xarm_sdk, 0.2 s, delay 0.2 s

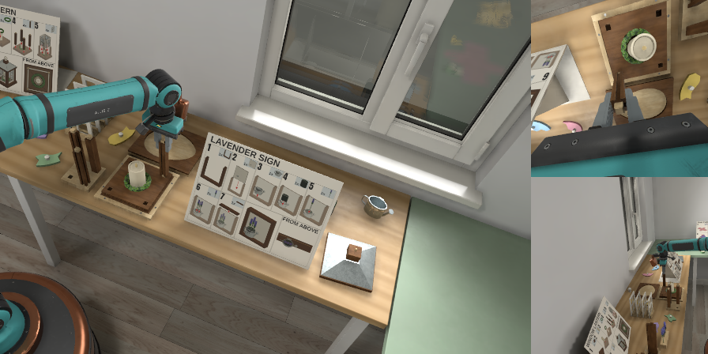R 608 -324 932, 0 0 -100, 7 100 0, 21. Base. Camera -260 -740 1953, 65 6 -76, 27 -95 15
arm.set_servo_cartesian([608.3, -324.4, 932.3, 179.9, -0.1, 176.1])
arm.set_gripper_position(164)
base.move(0.0, 0.0, 0.0)

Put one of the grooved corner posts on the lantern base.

arm.set_servo_cartesian([608.5, -324.4, 919.9, 179.9, -0.1, 176.1])
arm.set_gripper_position(0)
base.move(0.2, 0.0, 0.0)
